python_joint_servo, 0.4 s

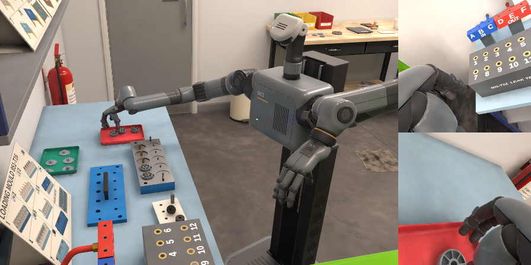R joints 5 64 -1 73 32 -64 60, 496 -725 45, 1 -1 -100, 43 -90 2, 56, tips 17 11 123, 27 83 125, 6 83 124, -13 40 67. L joints 62 142 -51 138 112 -49 28, 424 404 330, -1 0 -100, -100 -7 1, 96, tips 17 13 122, 29 -106 123, 6 -107 125, -18 -107 121. Torso joints 642. Base. Camera 1100 965 928, -49 -74 -46, -83 55 1
right.servo_j([0.088, 1.116, -0.024, 1.278, 0.558, -1.118, 1.048])
right.gripper.move(0.056)
right.move_thumb(0.017, 0.011, 0.123)
right.move_index(0.027, 0.083, 0.125)
right.move_middle(0.006, 0.083, 0.124)
right.move_ring(-0.013, 0.040, 0.067)
left.servo_j([1.075, 2.480, -0.888, 2.407, 1.950, -0.861, 0.488])
left.gripper.move(0.096)
left.move_thumb(0.017, 0.013, 0.122)
left.move_index(0.029, -0.106, 0.123)
left.move_middle(0.006, -0.107, 0.125)
left.move_ring(-0.018, -0.107, 0.121)
torso.move(0.642)
base.move(0.000, 0.000, 0.000)

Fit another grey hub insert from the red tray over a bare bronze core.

right.servo_j([0.064, 1.092, -0.029, 1.286, 0.531, -1.097, 1.071])
right.gripper.move(0.042)
right.move_thumb(0.017, 0.018, 0.123)
right.move_index(0.027, 0.075, 0.125)
right.move_middle(0.006, 0.075, 0.124)
right.move_ring(-0.013, 0.041, 0.067)
left.servo_j([1.074, 2.479, -0.888, 2.406, 1.950, -0.861, 0.489])
